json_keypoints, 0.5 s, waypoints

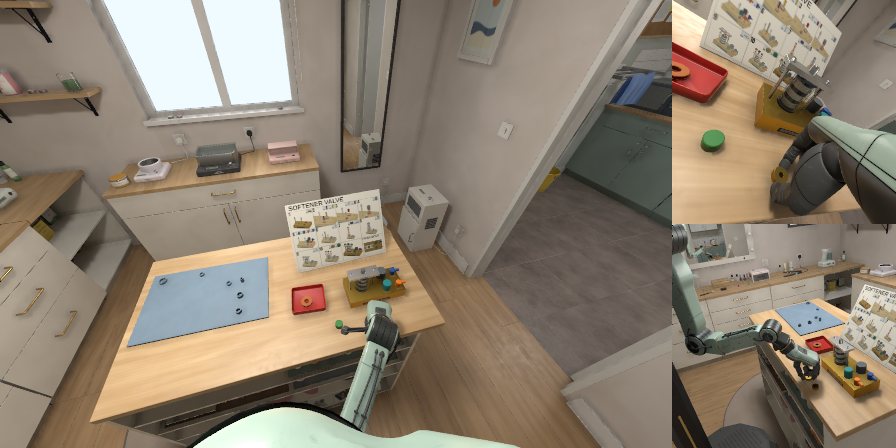R 333 -358 19, 0 0 -100, 70 -72 0, 10, tips 20 36 148, 21 77 149, 8 52 86, -14 48 77. Camera 67 -45 860, 63 -40 -67, -54 -84 -1
{"arm": {"points": [333.0, -358.0, 138.8, 322.7, -347.7, 18.8, 343.4, -369.0, 18.9], "thumb": [19.5, 35.6, 147.7], "index": [20.7, 76.5, 149.4], "middle": [8.0, 52.3, 86.0], "ring": [-13.6, 48.2, 76.5]}}

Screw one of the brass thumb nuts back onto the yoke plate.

{"arm": {"points": [334.4, -357.6, 153.2, 326.4, -350.7, 33.3, 341.0, -364.3, 33.2], "thumb": [20.5, 44.6, 145.7], "index": [21.7, 67.5, 147.5], "middle": [8.1, 52.4, 78.2], "ring": [-13.6, 49.2, 71.3]}}
